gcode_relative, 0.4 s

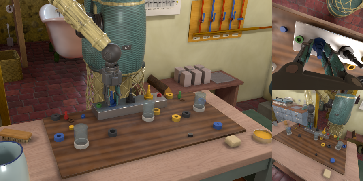R 649 -207 87, 0 1 -100, -10 99 1, 35. Camera 1878 -522 731, -85 30 -42, 32 95 3

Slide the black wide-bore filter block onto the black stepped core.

G91 G1 X1.1 Y0.6 Z36.5
